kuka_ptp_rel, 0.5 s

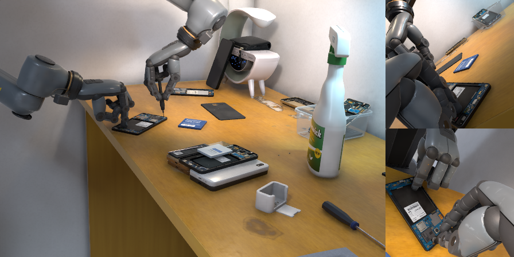R joints 57 27 -60 45 102 -88 -115, 572 -156 64, 1 0 -100, -70 71 0, 0, tips 19 39 122, 24 54 124, 6 55 124, -14 43 56. L joints 10 1 -66 66 -66 -46 97, 464 -154 16, 46 -13 -88, -85 23 -48, 0, tips 23 -44 81, 23 -39 120, 6 -44 75, -13 -40 67. Torso joints 722. Base. Camera -174 -1048 377, 65 68 -32, 73 -68 4

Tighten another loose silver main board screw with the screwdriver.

R: PTP_REL {A1 0.09, A2 -0.12, A3 -0.27, A4 -0.31, A5 0.19, A6 0.13, A7 -0.19}
L: PTP_REL {A1 -0.04, A2 0.04, A3 0.01, A4 0.11, A5 0.02, A6 -0.01, A7 -0.06}
L: SET_index({index_x 0.0, index_y -1.5, index_z 0.2})
